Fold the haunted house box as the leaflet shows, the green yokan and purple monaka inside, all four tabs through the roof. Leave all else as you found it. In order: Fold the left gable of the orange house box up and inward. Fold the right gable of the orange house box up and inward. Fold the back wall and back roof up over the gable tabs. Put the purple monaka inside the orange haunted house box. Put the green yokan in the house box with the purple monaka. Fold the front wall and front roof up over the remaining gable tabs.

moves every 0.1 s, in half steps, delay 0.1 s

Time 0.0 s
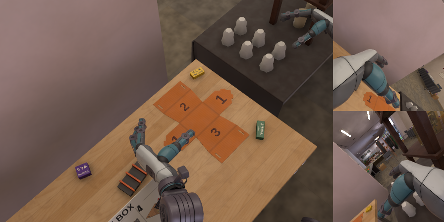C559 R596754477406531489488497599119t521486652i530630654m506630655e701815385 L480715357531529591595491471119t521513652i530370654m506370654e487780219

hold
Ri499500500m500498500
Ri497500500m500476498
Ri494500500m501446482
Ri493500499m502434454
Rm502452449
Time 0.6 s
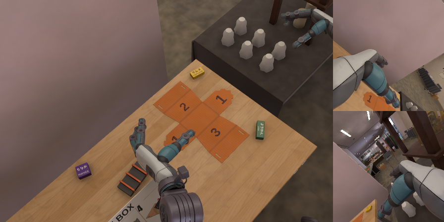C559 R596754477406531489488497599095t521486652i524628654m507575634e701815385 L480715357531529591595491471119t521513652i530370654m506370654e487780219

Rm502480464
Rm501495485
Rm500498492
Rm500499494
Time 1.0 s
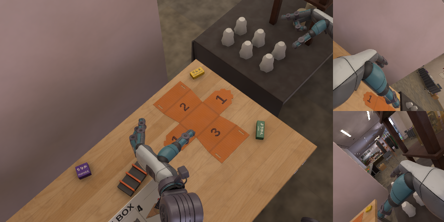C559 R596754477406531489488497599083t521486652i522625654m508554597e701815385 L480715357531529591595491471119t521513652i530370654m506370654e487780219

Rm500500496 B500502499
B499506498
B499512496
B498518494
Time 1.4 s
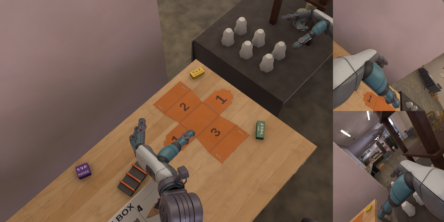C559 R596754475406531490488498599083t521486652i522625654m508554593e700815383 L480715356531529590595491470119t521513652i530370654m506370654e486780218

B498523492
B497528491
B497532490
B497535489
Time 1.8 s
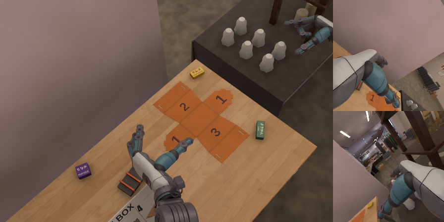C559 R598754464405531492491497600083t521486652i522625654m508554593e699815371 L478715348534529589594491467119t521513652i530370654m506370654e481780211

B496537488
B496538487
B496538487
B497536488
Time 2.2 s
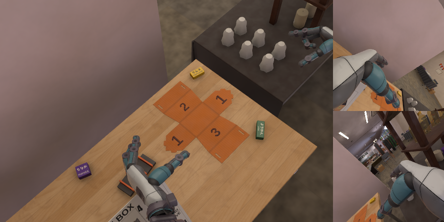C559 R599753452405531495494497600083t521486652i522625654m508554593e697815354 L475715340537529588593491464119t521513652i530370654m506370654e474780202

B497534489
B497531490
B497527491
B498522493
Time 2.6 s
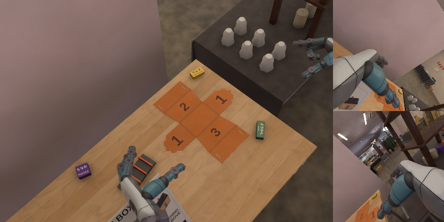C559 R599753440405531499498497600083t521486652i522625654m508554593e695815340 L472715332539529587592491462119t521513652i530370654m506370654e467780195

B499516495
B499510497
hold
hold
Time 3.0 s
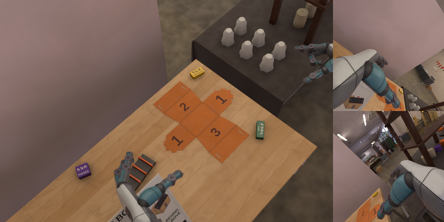C559 R599753437405531499498497600083t521486652i522625654m508554593e694815335 L471715329540529587592491461119t521513652i530370654m506370654e464780192

hold
hold
hold
hold
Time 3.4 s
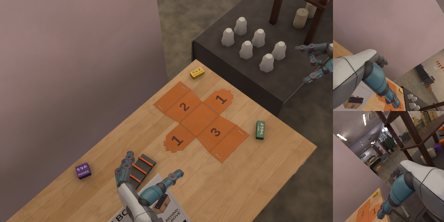C559 R600754437405531499498497600083t521486652i522625654m508554593e694815335 L472715330540529587592491461119t521513652i530370654m506370654e464780192

hold
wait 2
R494500499500498500500
R484498500500496500500
R473496498502494501500
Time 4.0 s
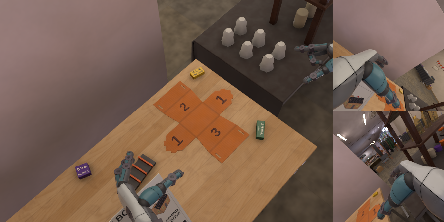C559 R598753437405531498497497600083t521486652i522625654m508554593e694814336 L472715330540529587592491461119t521513652i530370654m506370654e464780192

R462496498504490500500e484502523
R449494495504488500500e478502529
R439492494504486500500e476498537
R430490489505482499500e474496540
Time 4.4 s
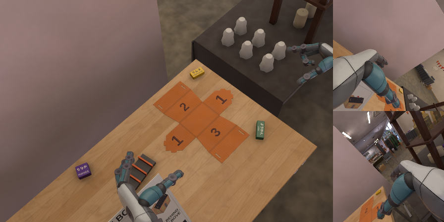C559 R590752436405531492490495599083t521486652i522625654m508554593e690814342 L472715330540529587592491461119t521513652i530370654m506370654e464780192

R422488486507480500500e470494547
R412484483507478500500e467490552
R406484479510476499500e464488556
R401480474511474497500e462484559
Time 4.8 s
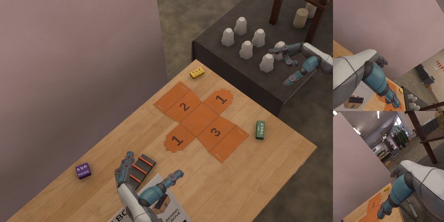C559 R571749432408533478473489596083t521486652i522625654m508554593e683812352 L472715330540529587592491461119t521513652i530370654m506370654e464780192

R400480468513474498500e459482561
R398478465513472498500e458478563
R398478460514470497500e457472568
R397476457516470496500e457464568
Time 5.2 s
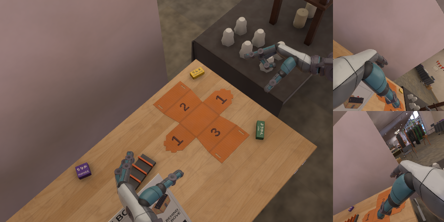C559 R553746425414537465457482588083t521486652i522625654m508554593e675807365 L472715330540529587592491461119t521513652i530370654m506370654e464780192

R401478455516472496500e457460568
R405480453517472494500e458456566
R410484451519472492500
R416486450520472493500
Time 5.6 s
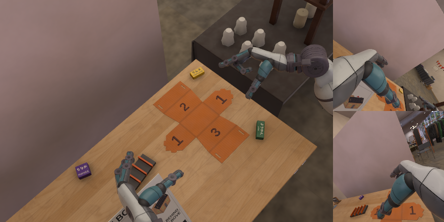C559 R533742415424546454439475575083t521486652i522625654m508554593e666798379 L472715330540529587592491461119t521513652i530370654m506370654e464780192

R424490452520474493500e465442558
R432494457520474491500e471436557
R441496462520476491500e475432553
R448502467520478491500e479432548
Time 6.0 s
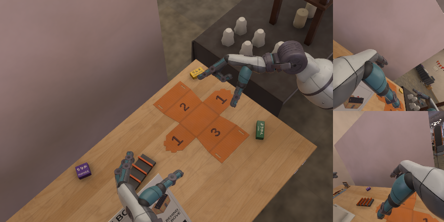C559 R518741405437558447424470558083t521486652i522625654m508554593e660785391 L472715330540529587592491461119t521513652i530370654m506370654e464780192

R456506472521480489500e483430544
R466510480519484488500e488430539
R475512487519486488500e496430535
R481514493518486490500e501432529
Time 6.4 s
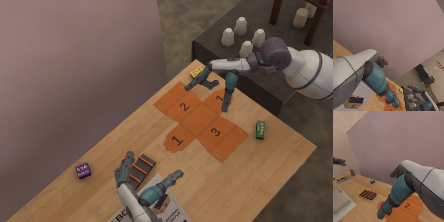C559 R511743400450570449415470542083t521486652i522625654m508554593e657771400 L471715330540529587592491461119t521513652i530370654m506370654e464780192

R487514502518488490500e503430525
R495518509516490489500e508432521
R502520515514492488500e513436517
R508518521513494489500e516438512
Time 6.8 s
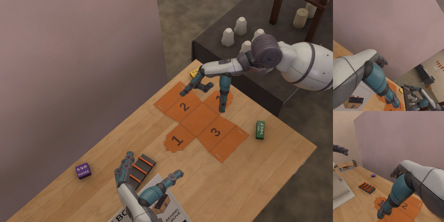C559 R509747401461580455409473530083t521486652i522625654m508554593e658757404 L471715330540529587592491461119t521513652i530370654m506370654e464781192

R513516524512496491500e518442509
R515516525512496491500e522444506
R519518527510498492500e519450504
R520516528509498493500e521458501
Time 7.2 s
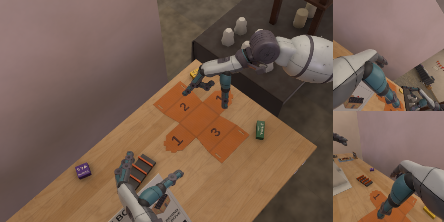C559 R512751406468586461406477526083t521486652i522625654m508554593e662746406 L472715330540529587592491461119t521513652i530370654m506370654e464780192

R523516528507498492500e519462500
R523512528507500492500e517466499
R521510527506500494500e515474498
R519510523505500496500e515476498
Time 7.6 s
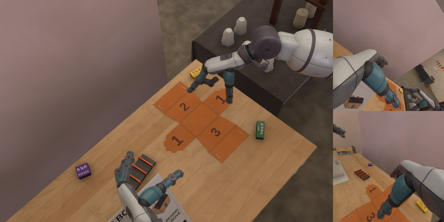C559 R516754412472589464405480524083t521486652i522625654m508554593e665739405 L472715330540529587592491461119t521513652i530370654m506370654e465780192

R517510519505500496500e513478498
R516506516505502496500
R512504512
R509504508
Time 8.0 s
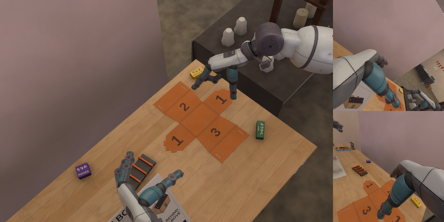C559 R520755416474591467405482524083t521486652i522625654m508554593e668736405 L471715330540529587592491461119t521513652i530370654m506370654e464780192

R504502505
hold
hold
L519468523496500507500t500499500i500501500m500501500
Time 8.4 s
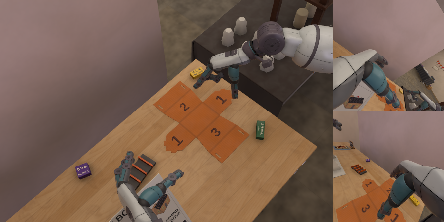C559 R521756416474591467405482524083t521486652i522625654m508554593e668735405 L472715330540529587592491461119t521513652i530370654m506370654e464780192

L539438549489502514500t500496501i500504501m500504500
L553420567485504521500t500493501i500507501m500508500
R502502504500500500500 L555430568482502522500t500491501i500509501m500510500
L553444564480502525500t500489500i500510500m500511500
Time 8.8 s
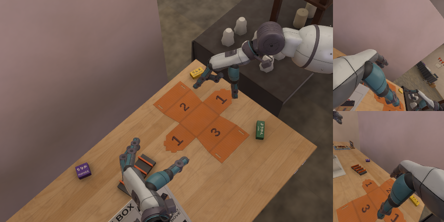C559 R521756417474591467405482524083t521486652i522625654m508554593e668735405 L479704340538540584591497460111t522508653i530377655m506376654e457764211

L552460561478504529500t500489500i500510500m500511500e480398584
L549474559480504530500t500489500i500510500m500511500
L548486556480504530500t500490500i500510500m500511500
L546496555478504529500t500489500i500511500m500511500
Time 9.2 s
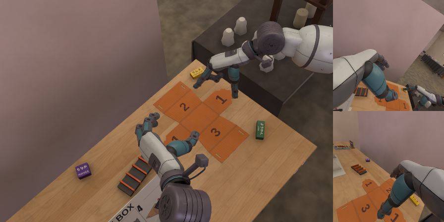C559 R521756416474591467405482524083t521486652i522625654m508554593e668736405 L489698352530558576590509457084t522494653i530390655m506390654e455746227

L543500553477502531500t500489500i500510500m500511500
L542506551477502531500t500490500i500510500m500511500e510430562
L543512549480504530500t500490500i500510500m500511500e515430558
L544520552480504530500t500491500i500511500m500511500
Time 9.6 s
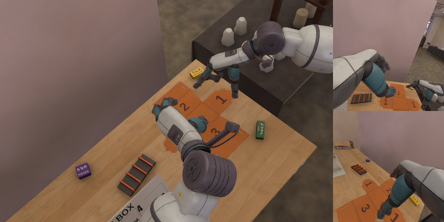C559 R521756416474591467405482524083t521486652i522625654m508554593e668735405 L498699363516576563585521452054t522480653i530405655m506406654e457731240

L544530552478504529500t500491500i500511500m500511500
L545544553478504529500t500491500i500511500m500511500
L545558553480504530500t500490500i500511500m500511500e526466558
L542574551482504526500t500490500i500507500m500505500e527478553
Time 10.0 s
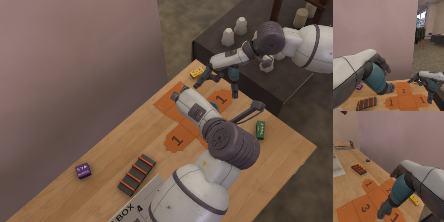C559 R521756417474591467405482524083t521486652i522625654m508554593e668735405 L507709374501587550578530446029t522469653i530419655m506420655e462723253

L538584546484502523500t500500499i500503500m500501500e526496550
L533594538486502520500t500493498i500507498m500504499e523512544
L531598535487502518500t499500500i500502500m500502500e520518537
L527600533488502516500t500498501e521522536
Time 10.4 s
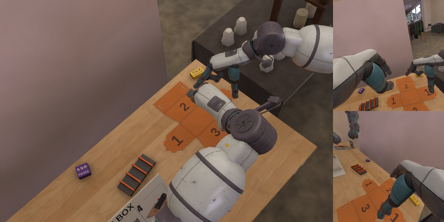C559 R521756416474591467405482524083t521486652i522625654m508554593e668736405 L513727382488591540572535441017t522462652i530426654m506424654e466723262

L527598533489502514500t500499501e522524537
L528598531489502514500t501494499i500504499m500502499e524524538
L530598532489502514500t500498500i500500499m500499500e526524539
L529600534489502514500i500499500m500499500e529524541
